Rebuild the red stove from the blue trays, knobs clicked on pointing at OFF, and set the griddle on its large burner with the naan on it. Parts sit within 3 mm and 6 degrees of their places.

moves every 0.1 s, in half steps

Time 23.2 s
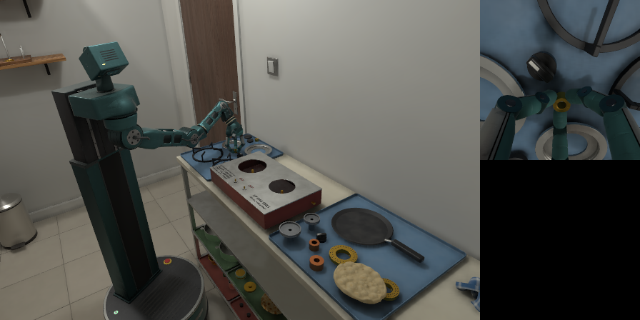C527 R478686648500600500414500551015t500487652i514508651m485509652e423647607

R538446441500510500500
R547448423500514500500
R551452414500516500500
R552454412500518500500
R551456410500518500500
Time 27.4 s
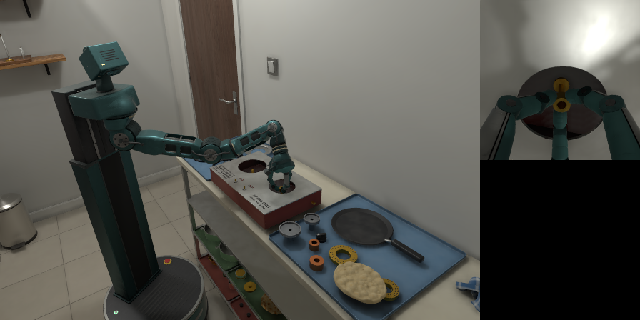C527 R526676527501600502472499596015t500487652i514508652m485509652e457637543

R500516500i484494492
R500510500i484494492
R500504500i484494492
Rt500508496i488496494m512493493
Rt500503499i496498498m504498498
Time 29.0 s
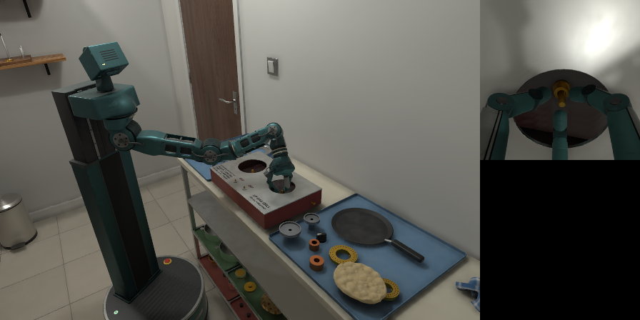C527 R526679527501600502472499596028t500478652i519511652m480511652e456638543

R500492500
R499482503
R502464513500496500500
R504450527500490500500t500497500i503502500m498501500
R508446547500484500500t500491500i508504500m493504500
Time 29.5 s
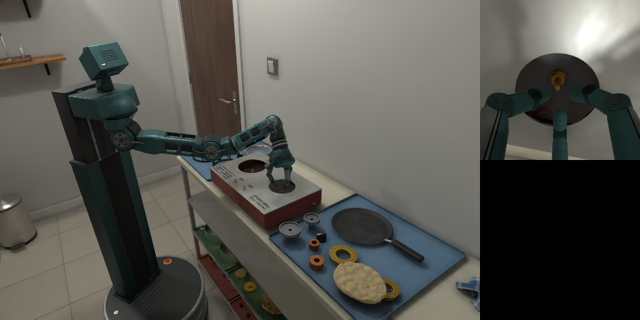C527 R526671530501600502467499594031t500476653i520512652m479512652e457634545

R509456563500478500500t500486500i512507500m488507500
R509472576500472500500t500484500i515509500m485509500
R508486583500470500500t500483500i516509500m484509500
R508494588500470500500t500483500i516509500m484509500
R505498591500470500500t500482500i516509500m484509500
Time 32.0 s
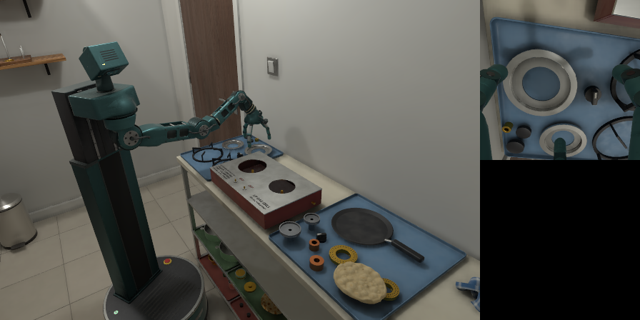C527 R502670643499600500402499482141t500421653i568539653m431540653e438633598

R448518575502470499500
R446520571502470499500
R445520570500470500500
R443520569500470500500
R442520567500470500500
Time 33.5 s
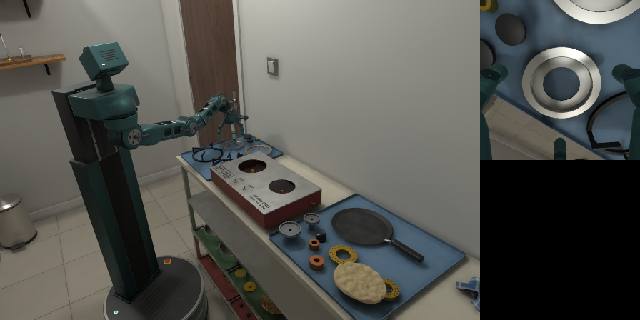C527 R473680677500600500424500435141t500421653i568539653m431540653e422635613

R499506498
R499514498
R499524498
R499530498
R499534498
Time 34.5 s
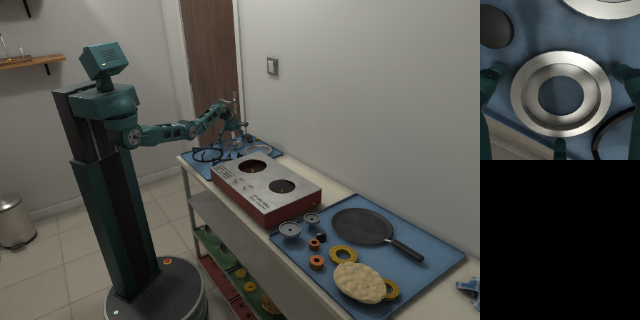C527 R472690676500600500424500436138t500423653i567539653m433539653e421639612

Rt500503500i498499500m502499500
Rt500505500i496498500m504498500
hold
Ri497498500m504498500
Rt500502500i497498500m503498500
Ri497498500m503498500
Rt500502500i497498500m503498500
Rt500503500i501501500m503498500
Rm499500500
Rt500503500
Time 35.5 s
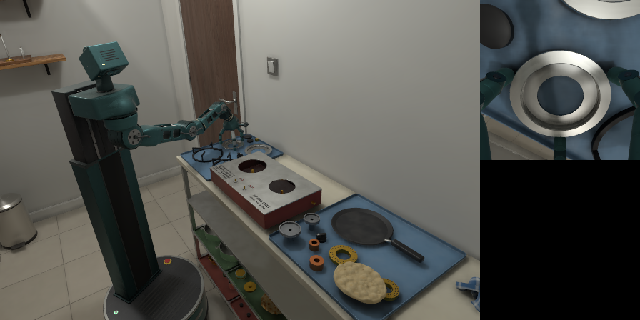C527 R472690676500600500424500436127t500429653i563537653m438536653e421639612

Rt500502500i494497501m505497501
Rt500508501i485491502m515492502
Rt500515501i478487501m523487501
Rt500516501i478487501m522487501
hold
hold
Rm522487500
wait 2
R499492498
R503482496501502502500
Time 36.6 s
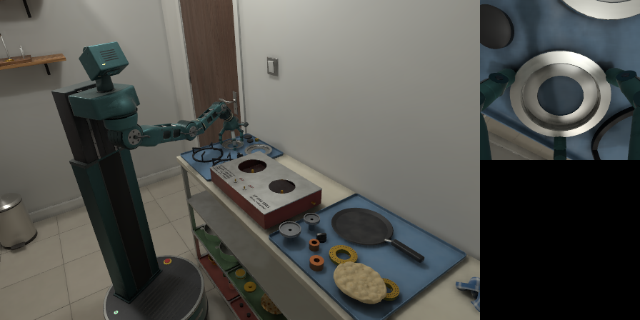C527 R472689676500600500424500436121t500431653i561535653m441534653e421640611

R515468486501504502500i479487501m521487501
R530458471500508500500
R549456451500514500500i479487501m521486501
R563458437500520500500i479487501m521486501
R569462428500522500500i479486501m521486501
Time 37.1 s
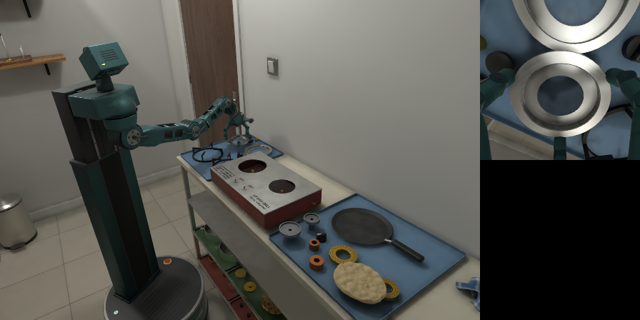C527 R482680667499600500417500444121t500431653i561535653m441534653e427638608

R567466424499522498500i480486501m521486501
R565468421499522498500i480486501m521486501
R564468417500524500500i480486501m520486501
R563466415500524500500i480486501m520486501
R557466413498522501500i480486501m520486501
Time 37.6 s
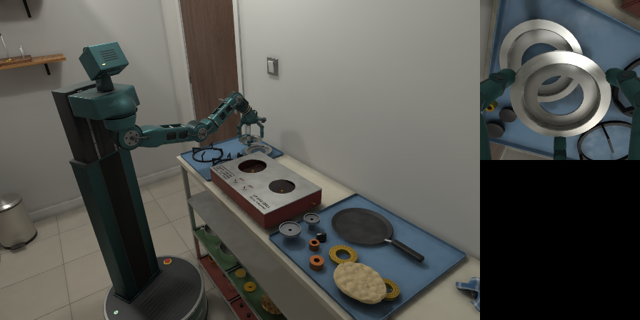C527 R500671646500600501407500462121t500431653i561535653m441534653e437637599

R555468412498522501500i480486501m520486501
R552468412500524500500i480486501m520486501
R548476409499524498500i480486501m520485501
R546484403499524498500i480486501m520485501
R542492401498524501500i480485501m520485501
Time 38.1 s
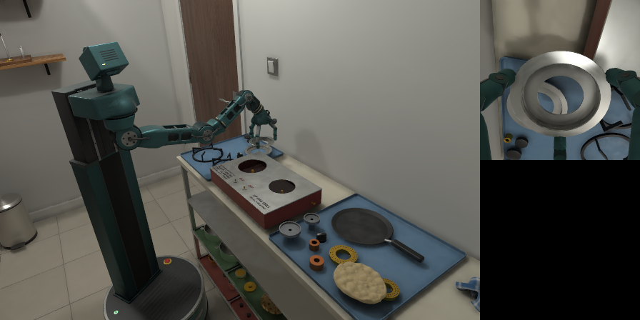C527 R513664622500600500401500483121t500431653i561535653m441534653e445635588

R541496399498524501500i480485501m520485501
R539498398498524501500i480485501m520485501
R534500398500524500500i480485501m520485501
R529500396499524498500i480485501m520485501
R523500394497524499500i480485501m520485501
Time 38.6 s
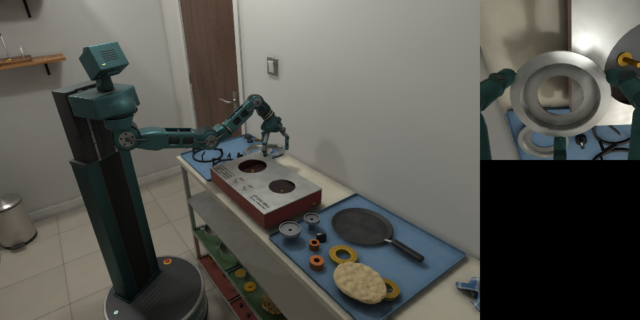C527 R523664595500600500400500505121t500431653i561535653m441534653e451637575

R521498394498524501500i480485501m520485501
R518500393500524500500i480485501m520484501
R514500393500524500500i481485501m520484501
R509500393500524500500i481485501m519484501
R506498392498524501500i481484501m519484500
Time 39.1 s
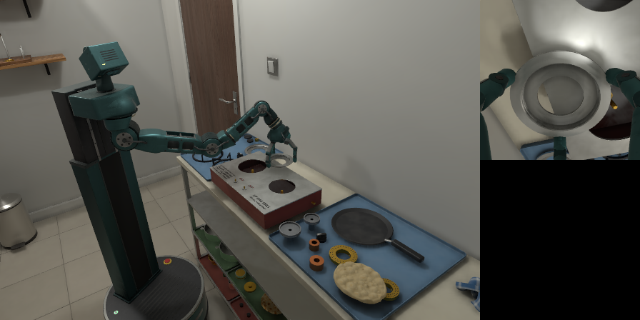C527 R528664566500600500404500527121t500431653i561535653m441534653e455639560

R502500392498524501500i481484501m519484500
R497500392500526500500i481484501m519484501
R494500394499526498500i481484501m519484501
R491502397497524499500i481484501m519484501
R488504408498520501500i481484501m519484501
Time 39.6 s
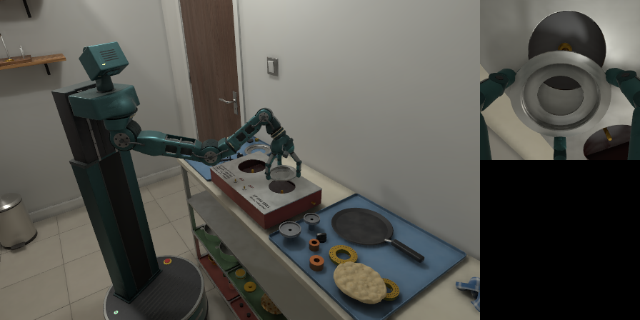C527 R527664538500600499413500549121t500431653i561535653m441534653e456641546

R489504429500516500500i481484501m519484501
R493502454500512500500i481484501m519483501
R496500478i481484501m519483501
Ri481484501m519483501
Ri481484501m519483501
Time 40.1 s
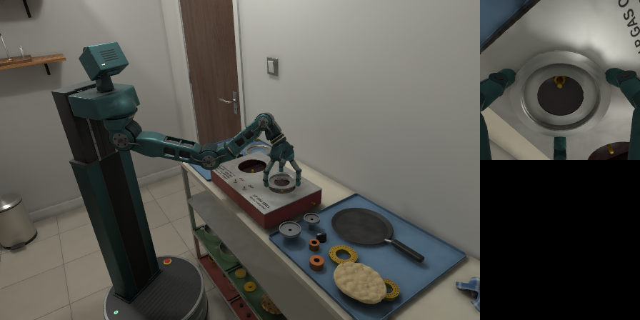C527 R526665527499600499417500556121t500431653i561535653m441534653e455642540

Rt500516501i481484501m519483501
Ri481483501m519483501
R500502500i481483501m519483501
R501504502i482483501m519483501
R501506502i482483501m518483501
R501508502i482483501m518483501
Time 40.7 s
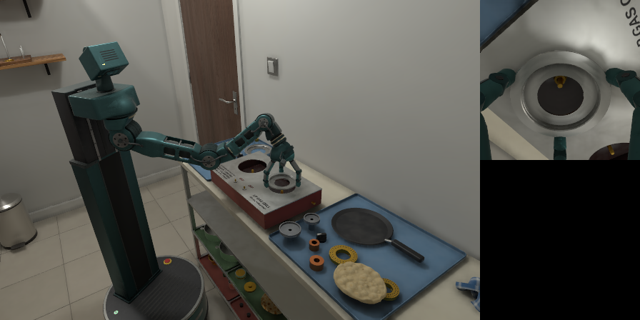C527 R526666527499600499417500556121t500431653i561535653m440534653e455642540

R500510500i482483501m518483501
R500510500i482483501m518483501
R500512500i482483501m518483501
R501512502i482483501m518483501
R501510502i482483501m518483501
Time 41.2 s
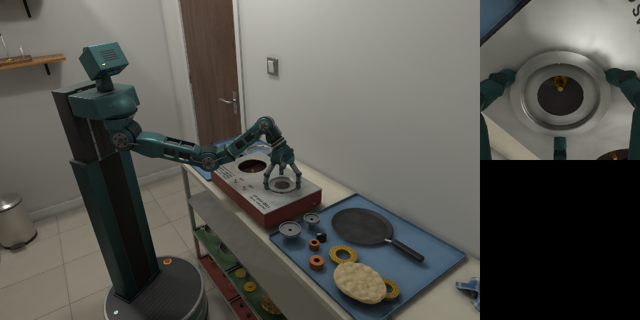C527 R526669527499600499417500556121t500431653i561535653m440534653e454644541

R500506500i482483501m518483501
Ri482483501m518483501
Rt500512501i486488501m514488501
Rt500504501i496496501m505496501
Rt500499500i501500500m499500500
Rt500499500i501501500m499501500
Rt500498500i501501500m499501500
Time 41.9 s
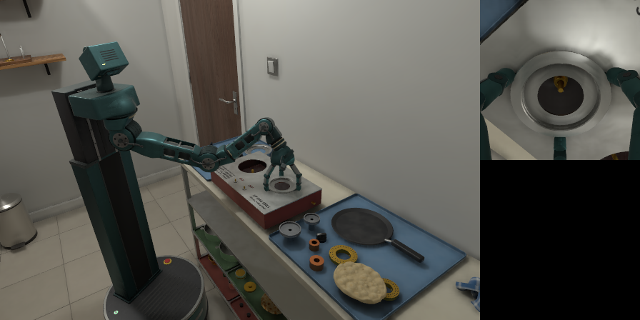C527 R526670527499600499417500556125t500430653i562536653m439535653e454644541

Rt500498500i502501500m498501500
R500500500t500496500i503502500m497502500
Ri502501500
hold
hold
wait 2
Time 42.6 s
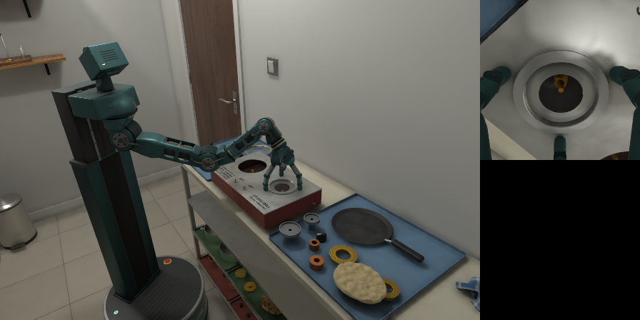C527 R526670527499600499417500556133t500425653i565538653m435537653e454644541

hold
R499492498
R497484495500502500500
R489474479500506500500
R479472459500510500500t500503500i499499500m502499500
R466478432500518500500t500508500i494496500m506496500
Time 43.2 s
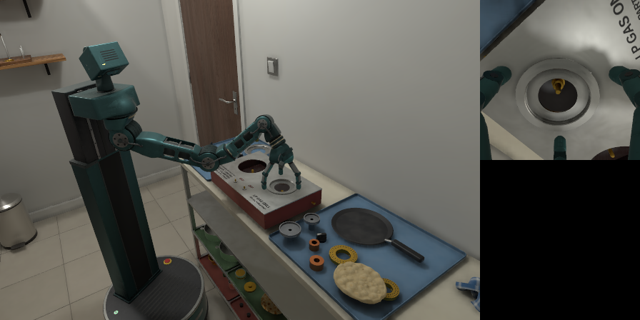C527 R524665523499600499420500559132t500426653i565537653m436537653e454643538

R457488414500524500500t500511500i491495500m510494500
R452494403500526500500t500509500i491495500m510494500
R451496402500526500500t500506500i491495500m510494500
R451498402500528500500t500504500i491495500m510494500
R451498402501528502500t500504500i490494500m510494500
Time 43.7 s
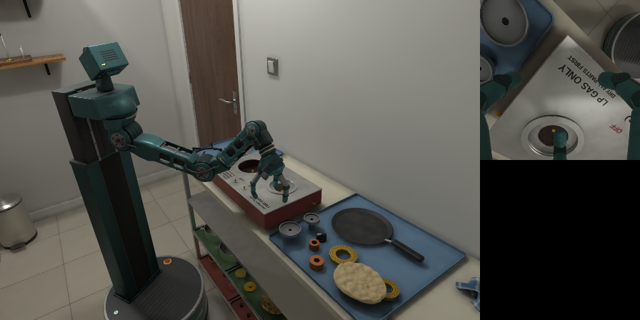C527 R512663498500600499436500577102t500438653i552530653m450529653e451647525

R451498402501528502500t500506500i490494500m510494500
R451496402500528500500t500508500i490494500m510494500
R451496402500530500500t500509500i490494500m510494500
R448498401500530500500t500508500i490494500m511494500
R450498400500528500500t500509500i489494500m510494500
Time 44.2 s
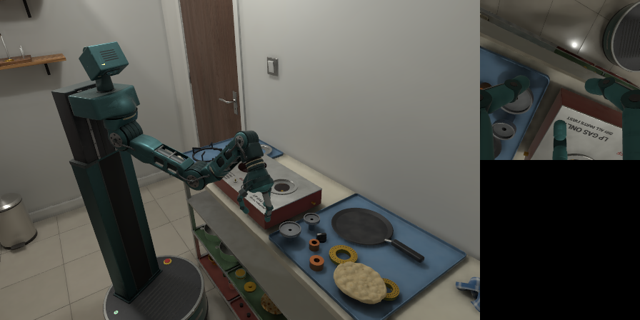C527 R499663472499600500458499591072t500450653i537521653m465520653e445647510

R451496402498528501500t500512499i494497499m505497499
R452496403498528501500t500513499i495497499m504498499
R452498403499526498500i499499500m501499500
R453496405499526498500t500503499i493496499m507496499
R456496412500524500500t500501500i499499500m501500500
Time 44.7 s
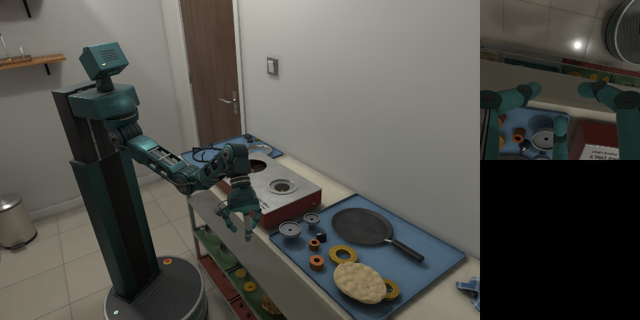C527 R486662446500600500482500598050t500464652i529517652m473516652e439641496

R467498434498518501500t500501500i499499500m501499500
R479498459498512501500t500508498i493496497m507496497
R491498482t500501500i500500501m498501500
Rt500501500i498499500m501500500
Rt500499502i504502502m495503502
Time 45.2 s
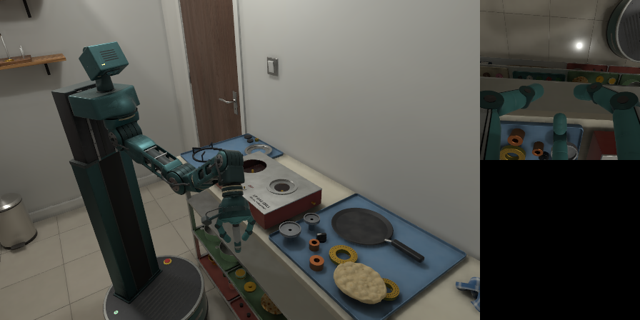C527 R481662436500600500492500600043t500467652i525515652m475514651e436637490

Rt500501501
hold
R500500500 B496500506
B488500516
B479499529
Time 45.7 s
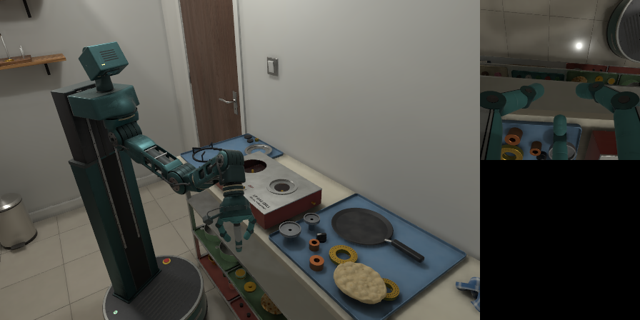C527 R482662438499600500490500599046t500468653i527516653m473516653e436637493

R496496506 B471499541
B463498550
R500498504 B457498558
B451497567
B447496573
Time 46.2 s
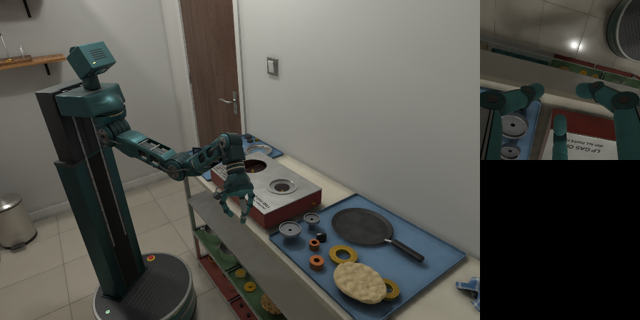C527 R484662474499600500471500596046t500468653i527516653m473516653e428637518

B443496577
B441496577
R497498499 B441496579
B442496579
B444496576
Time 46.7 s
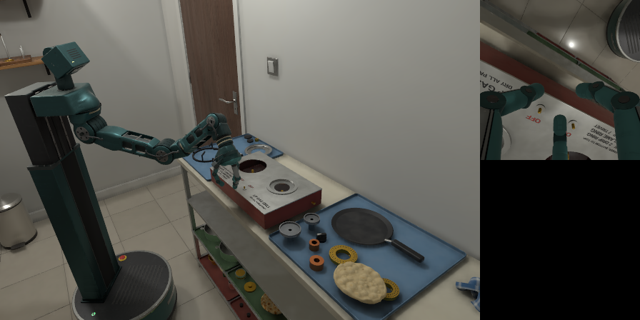C527 R473662526500600500445500583046t500468653i527516653m473516653e407637552

B447496571
B451496566
B457497557
B464498547
R503502496 B472498537
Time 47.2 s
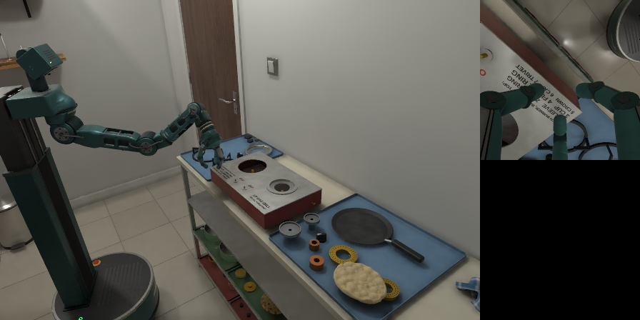C527 R453661563500600499427500568046t500468653i527516653m473516653e384637574

R504504496 B480499527
B489499514
R503502496 B498499507
B508499513
B519500528
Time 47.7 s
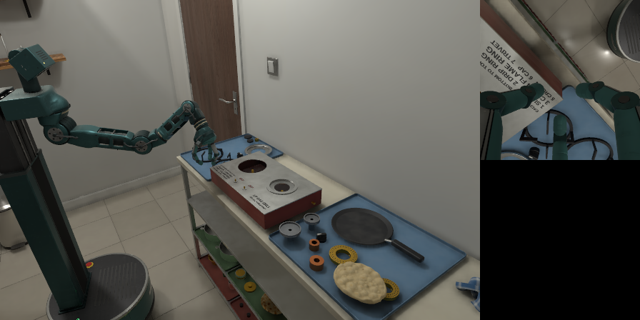C527 R449661571500600500423500564046t500468653i527516653m473516653e379637578

R504504504 B531500546
R504504509 B541501560
B548502570
R503502505 B552503578
B554504580
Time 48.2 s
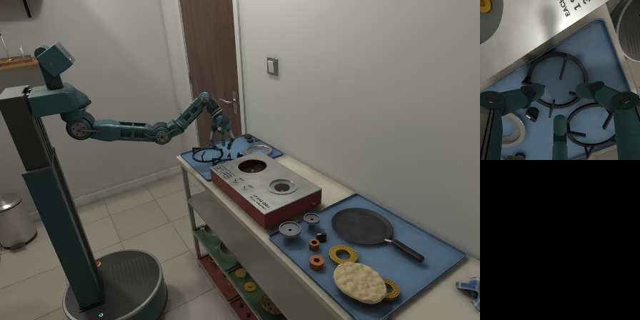C527 R465662613500600500412500547046t500468653i527516653m473516653e395637606

B555504579
B552504574
B547504568
B539503557
B530502541
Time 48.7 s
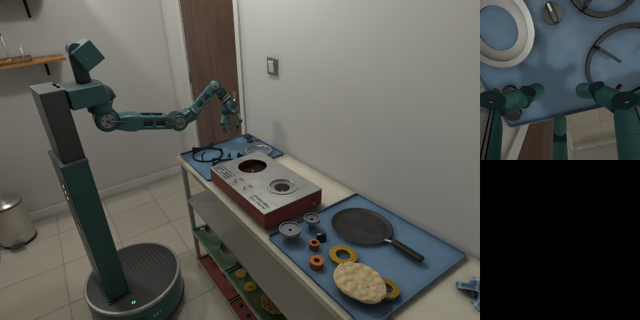C527 R472662669500600499403500524046t500468653i527516653m473516653e406637644

R497496495502500499500 B519502525
B509501509
R500498491 B510501488
B520501467
R505502497 B533500450
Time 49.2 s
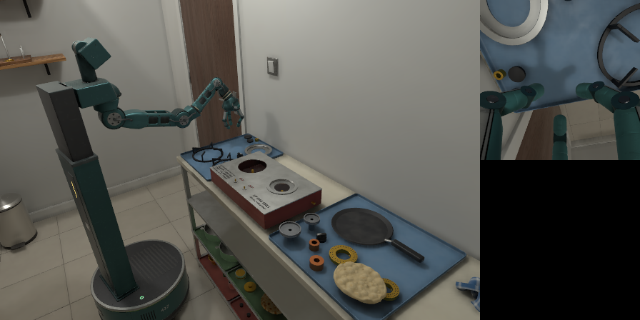C527 R476661674501600500403501523046t500468653i527516653m473516653e412638650

B540499440
R508506503 B541499438
R501500497 B536499447
B525500462
R493494499
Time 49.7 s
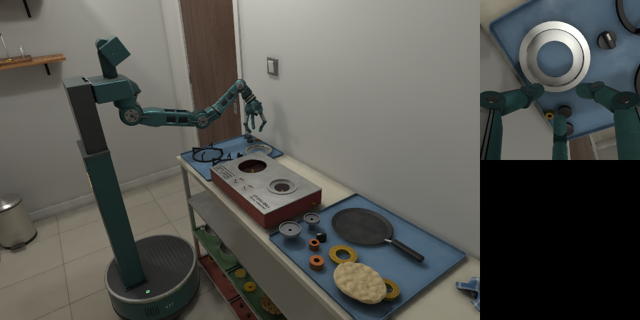C527 R506662656500600500409500540046t500468653i527516653m473516653e436637644

hold
hold
R496496502
hold
hold
